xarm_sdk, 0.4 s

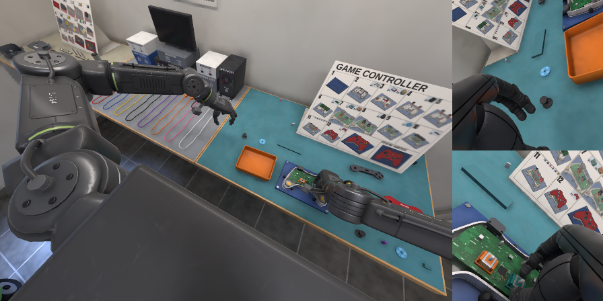R 418 -160 42, 5 0 -100, 100 -1 5, 8, tips 13 25 105, 13 53 105, 6 38 53, -9 36 47, -18 35 42. L 470 240 105, -1 0 -100, -58 81 0, 40, tips 13 -14 105, 20 -66 105, 5 -67 105, -9 -34 56, -18 -33 50. Base. Head 29 59. Camera 113 34 564, 45 25 -86, 48 -88 0
right.set_servo_cartesian([418.0, -160.1, 41.5, 177.0, -0.2, 89.2])
right.set_gripper_position(87)
right.move_thumb(12.7, 24.9, 104.5)
right.move_index(13.4, 53.3, 105.5)
right.move_middle(5.9, 38.2, 53.1)
right.move_ring(-8.7, 35.9, 47.0)
right.move_little(-18.4, 35.4, 42.5)
left.set_servo_cartesian([470.0, 239.9, 104.5, 179.8, -0.4, -144.5])
left.set_gripper_position(419)
left.move_thumb(13.0, -14.2, 104.7)
left.move_index(19.9, -66.1, 105.4)
left.move_middle(5.1, -66.9, 105.2)
left.move_ring(-8.6, -34.1, 55.5)
left.move_little(-18.2, -32.5, 49.9)
base.move(0.0, 0.0, 0.0)
head.move(28.8, 58.6)

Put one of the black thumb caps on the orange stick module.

right.set_servo_cartesian([407.0, -186.7, 75.4, 177.6, 0.0, 102.4])
right.set_gripper_position(112)
right.move_thumb(12.8, 23.3, 104.5)
right.move_index(12.5, 55.3, 105.5)
right.move_middle(4.9, 38.2, 58.1)
right.move_ring(-8.7, 33.9, 52.0)
right.move_little(-18.4, 34.2, 45.7)
left.set_servo_cartesian([515.9, 164.1, 54.9, 180.0, 0.0, -150.0])
left.set_gripper_position(295)
left.move_thumb(13.0, -22.0, 103.7)
left.move_index(19.9, -59.1, 104.4)
left.move_middle(5.0, -59.4, 104.2)
left.move_ring(-8.6, -34.1, 54.5)
left.move_little(-17.2, -32.5, 49.0)
base.move(-0.1, 0.0, 0.0)
